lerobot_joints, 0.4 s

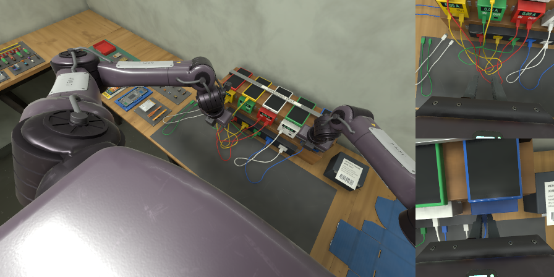R joints 70 6 -89 44 -58 -24 122, 647 -46 940, 32 0 -95, 0 -100 0, 11. L joints 51 66 -66 115 -68 -32 127, 464 273 1015, 34 0 -94, 0 -100 0, 28. Torso joints 890. Base. Camera 104 45 1586, 40 33 -85, 63 -78 0
{"right_j1.pos": 69.7, "right_j2.pos": 5.8, "right_j3.pos": -89.1, "right_j4.pos": 44.5, "right_j5.pos": -58.3, "right_j6.pos": -23.9, "right_j7.pos": 121.6, "right_grip.pos": 10, "left_j1.pos": 51.4, "left_j2.pos": 66.2, "left_j3.pos": -66.4, "left_j4.pos": 114.5, "left_j5.pos": -68.2, "left_j6.pos": -31.9, "left_j7.pos": 127.4, "left_grip.pos": 26, "t1.pos": 890.3, "forward.pos": 0.0, "left.pos": 0.0, "turn_left.pos": 0.0}

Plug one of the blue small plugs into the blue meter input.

{"right_j1.pos": 70.4, "right_j2.pos": 7.5, "right_j3.pos": -91.5, "right_j4.pos": 48.2, "right_j5.pos": -56.7, "right_j6.pos": -23.7, "right_j7.pos": 124.7, "right_grip.pos": 20, "left_j1.pos": 51.4, "left_j2.pos": 66.2, "left_j3.pos": -66.3, "left_j4.pos": 114.5, "left_j5.pos": -68.4, "left_j6.pos": -31.8, "left_j7.pos": 127.4, "left_grip.pos": 26, "t1.pos": 889.9, "forward.pos": 0.4, "left.pos": 0.0, "turn_left.pos": 0.0}
